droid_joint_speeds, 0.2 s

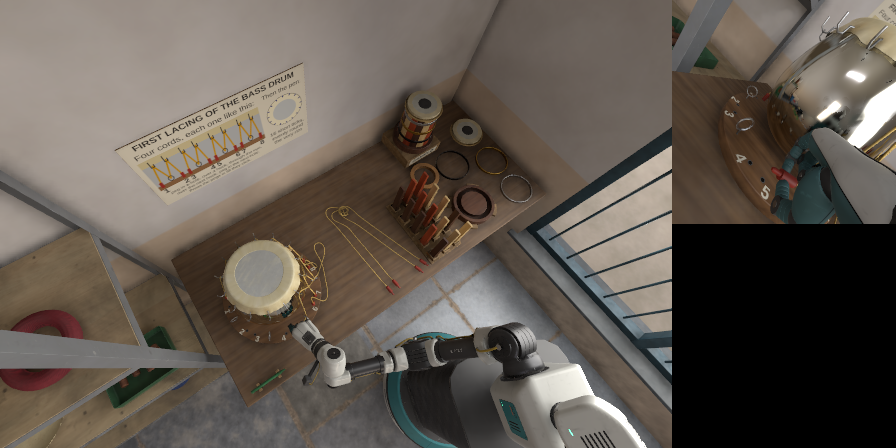R joints 36 5 72 -45 -70 55, 620 -395 67, 13 -33 -94, 56 -76 34, 2, tips 18 34 106, 19 57 108, 7 45 62, -10 43 56, -22 42 51. Torso joints 248. Base. Camera 560 -251 1405, -12 -36 -92, -97 25 3

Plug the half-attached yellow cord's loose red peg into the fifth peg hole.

[0.00, 0.00, 0.08, 0.02, -0.06, 0.01, 1.00, 0.000, 0.000, 0.000, 0.000, 0.000, 0.000, 0.000, 0.000, 0.000, 0.000, 0.000, 0.000, 0.000, 0.000, 0.000, 0.000, 0.000, 0.000, 0.00]
